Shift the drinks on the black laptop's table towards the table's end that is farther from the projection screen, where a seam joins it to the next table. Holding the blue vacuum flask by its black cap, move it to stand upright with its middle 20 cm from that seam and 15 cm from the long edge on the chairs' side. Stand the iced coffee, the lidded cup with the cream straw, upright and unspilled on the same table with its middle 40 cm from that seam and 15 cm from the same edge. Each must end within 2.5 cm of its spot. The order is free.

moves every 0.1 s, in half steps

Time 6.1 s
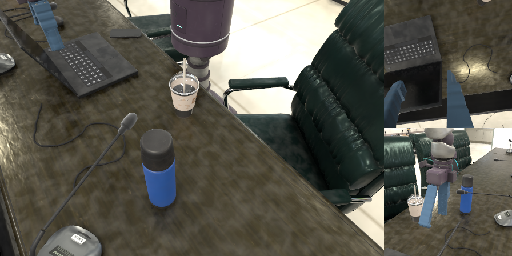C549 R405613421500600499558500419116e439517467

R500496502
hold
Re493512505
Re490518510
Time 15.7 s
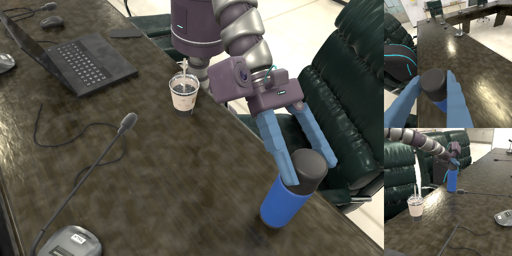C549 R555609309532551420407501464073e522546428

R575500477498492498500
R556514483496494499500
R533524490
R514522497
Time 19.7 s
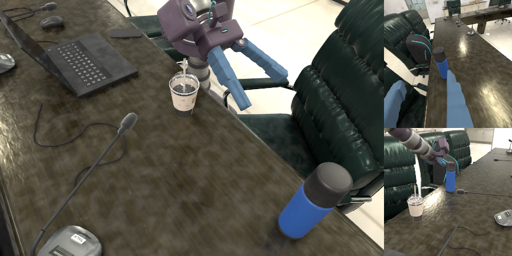C549 R533601354547550427417499445116e489524454

R431496587504492501500
R431498587
R433498586
R431500587504496499500
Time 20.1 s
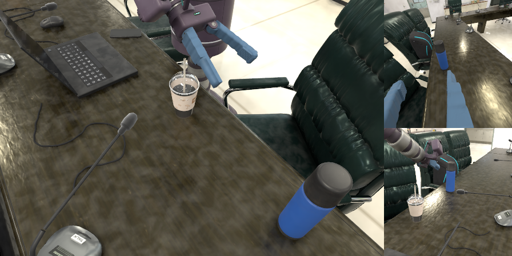C549 R519601372548550428417499444116e470522470

R435500586
R433500586
R431502587
R433504586
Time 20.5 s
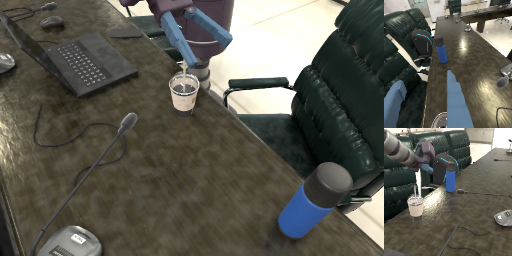C549 R505601390548550428417499444116e454523488

R431502587
R434502588
R436504588
R436510588
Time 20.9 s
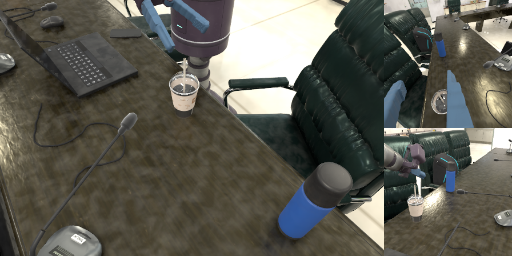C549 R490601409548550428417498444116e443521505

R441522583
R442540577
R449558565
R461576550
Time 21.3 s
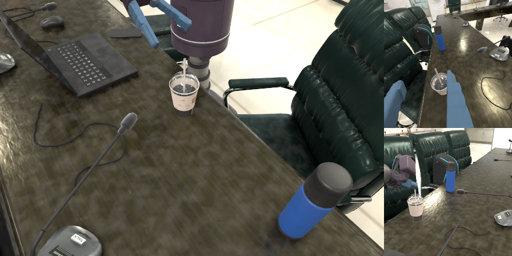C549 R479612424549550429418499443116e434526518

R474588536
R484594523
R491594518e480568479
R494584513
